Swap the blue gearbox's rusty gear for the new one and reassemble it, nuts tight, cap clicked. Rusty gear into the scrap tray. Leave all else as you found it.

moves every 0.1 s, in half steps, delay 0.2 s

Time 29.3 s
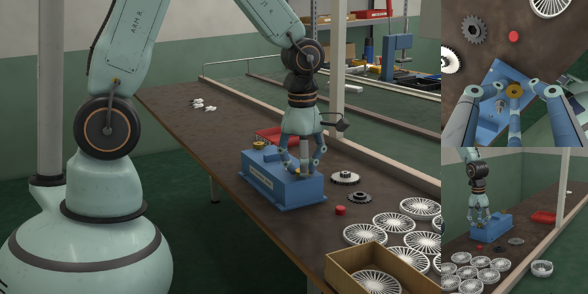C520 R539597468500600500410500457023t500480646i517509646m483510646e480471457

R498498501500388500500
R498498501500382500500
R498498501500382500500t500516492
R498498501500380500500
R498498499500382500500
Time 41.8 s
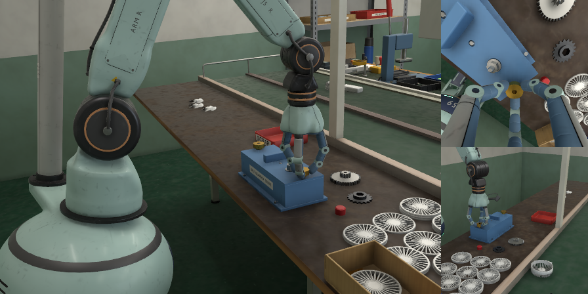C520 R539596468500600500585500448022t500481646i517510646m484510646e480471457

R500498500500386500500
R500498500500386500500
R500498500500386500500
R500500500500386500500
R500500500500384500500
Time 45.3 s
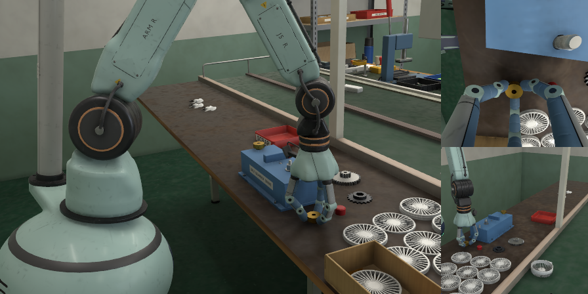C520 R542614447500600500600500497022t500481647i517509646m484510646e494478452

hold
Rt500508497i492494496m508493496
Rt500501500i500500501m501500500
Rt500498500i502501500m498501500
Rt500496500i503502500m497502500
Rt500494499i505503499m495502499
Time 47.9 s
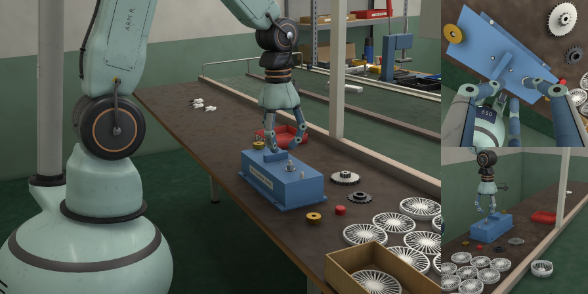C520 R527587495500600499526499403037t500474646i523513647m477513646e470468459

R471492597502576501500
R474498586502570501500
R479502572502562499500
R485512552502544499500
R491522527502520499500
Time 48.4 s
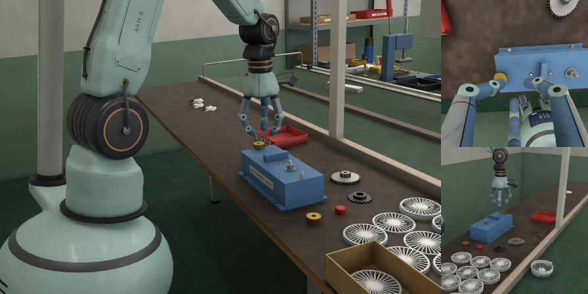C520 R521586516500600499467499406037t500474646i523513647m477513646e472471467

R497522511
R499512504
R500502500501500502500
R500500500
hold
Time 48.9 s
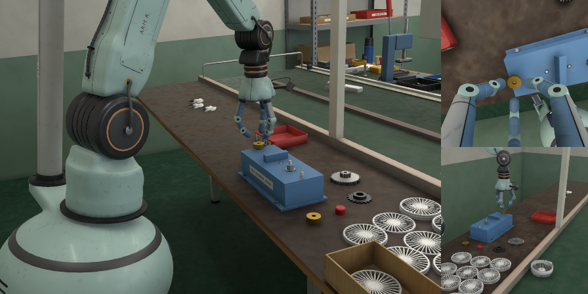C520 R519590520500600500459500409037t500474646i523513647m477513646e474472470

R500510500500502500500
R498528499500508500500
R498538499500508500500
R500534500
R500522500
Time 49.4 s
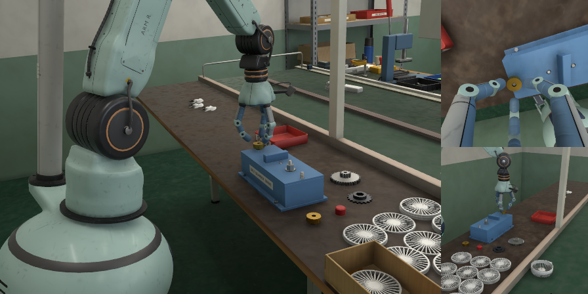C520 R519596520500600500455500411037t500474646i523513647m477513646e476474472

hold
hold
R500500500t500504501i495497500m504498501
hold
Rt500504500i495497500m504498500
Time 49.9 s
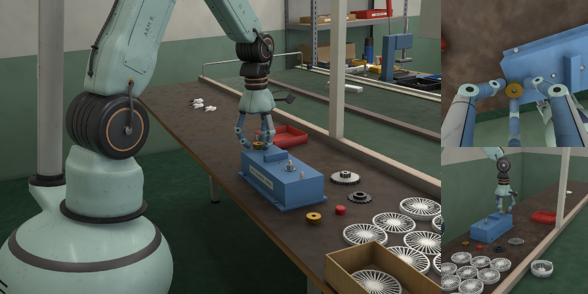C520 R519598520500600500455500411036t500475646i523513647m477513647e477475473

Rt500506500i495497500m506497500
Rt500501500i495497500m506497500
Ri499500500m505497500
Rt500505498i495497498m504497498
Rt500513495i487493493m512493493
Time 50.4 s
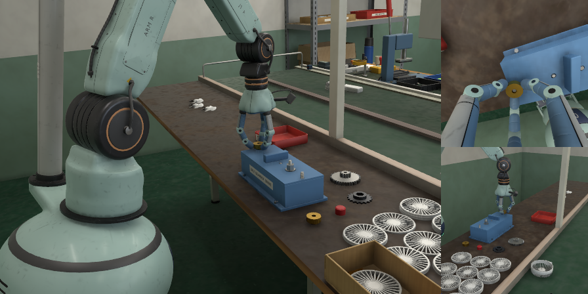C520 R519598520500600500455500411024t500479647i518510647m484509647e477475473

Rt500515494i483490491m515492491
hold
Rm514492492
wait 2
R500500500500452500500
R500500500500402500500
R500498500500384500500t500514494i484490491m516492492
R500498500500384500500t500516493i482488490m518491490
R500500500500382500500t500517492i480487488m520490488
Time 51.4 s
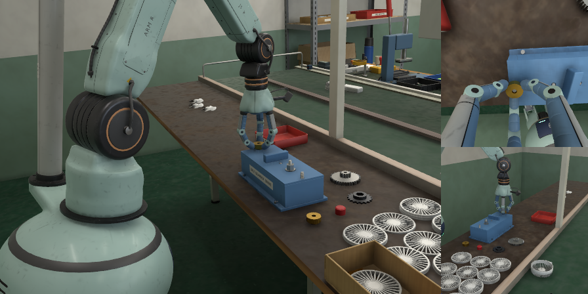C520 R519598520500600500511500401023t500480647i517510647m484509647e477475473

R500500500500382500500t500517491i479486487m521489487
R500498500500382500500t500517492
R500498500500382500500i480485487m521490488
R500498500500382500500
R500498500501382502500
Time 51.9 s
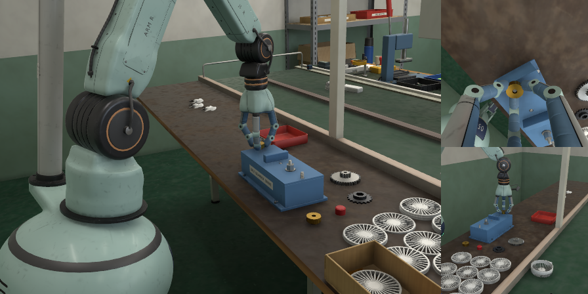C520 R519598520500600500594500465022t500481646i516511647m483508647e477475473

R500498500501382502500
R500498500500382500500
R498498501500380500500
R498498501500382500500
R498500501500382500500i481484487m522491487
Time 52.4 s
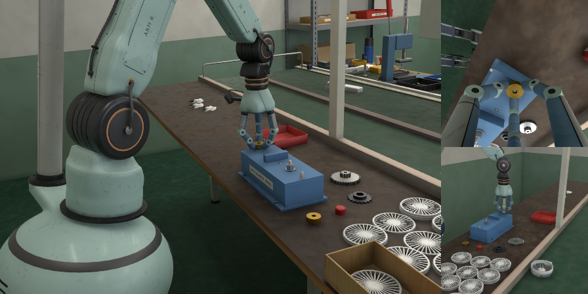C520 R519598520500600500573500569022t500480647i516511647m483509647e477475473

R498498501500382500500
R498498501500382500500
R498498501500380500500
R498498499500382500500
R498498499500382500500
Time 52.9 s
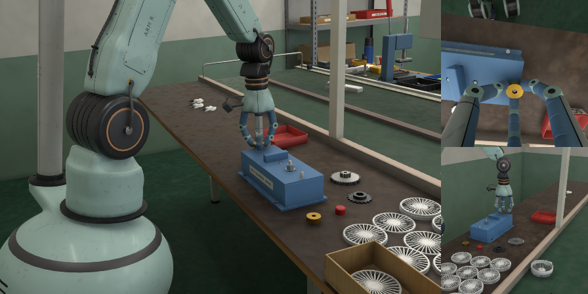C520 R519598520500600500482500598022t500480647i517510647m484509646e477475473

R498498499500384500500
R498498499500382500500
R498498499499382498500
R498498499499382498500t500513494i485488491m517494491
R499498498498382501500t500504499i495496498m506498498
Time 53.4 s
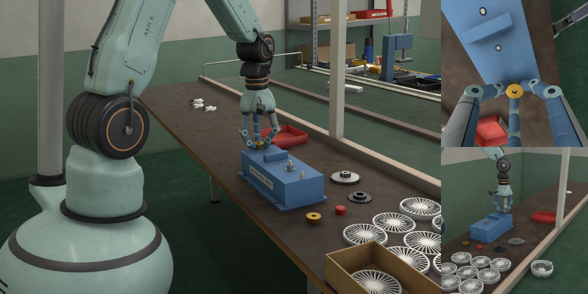C520 R519597520500600500404500528022t500480647i517510647m484509646e477475473

R499500498498398501500t500499500i501501500m499501500
R499500498500478500500t500497500i503502500m497502500
R499500498500568500500t500495500i504502500m496503500
R500500500500610500500t500496499i505502499m495503499
R500500500500616500500i503501500m497502500
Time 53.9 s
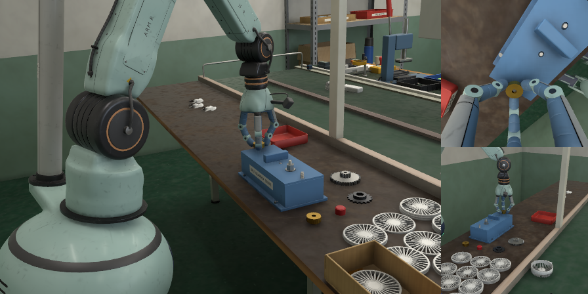C520 R519597520500600500402500478029t500476647i519512647m481511647e477475473

R500500500500616500500t500500499
R500500500500618500500
R500500500500618500500t500501500
R500500500500618500500
R500500500500620500500
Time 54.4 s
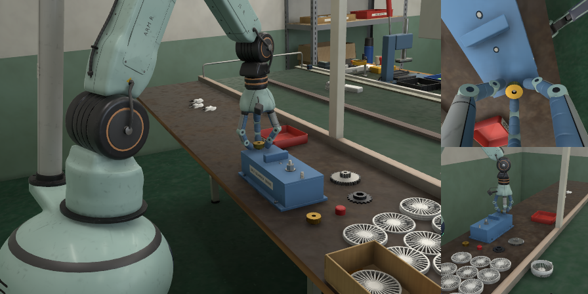C520 R519597520500600500428500570035t500474646i522513647m478513647e477475473

R500500500500618500500
R500500500500616500500
R500500500500616500500
R500500500500620500500
R500500500500618500500
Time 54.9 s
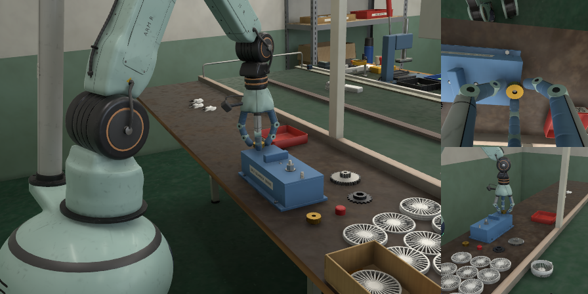C520 R519597520500600500541500591035t500475646i522513647m478513647e477475473

R500500500500618500500
R500500500500618500500
R500500500500618500500
R500500500500616500500
R500500500500618500500
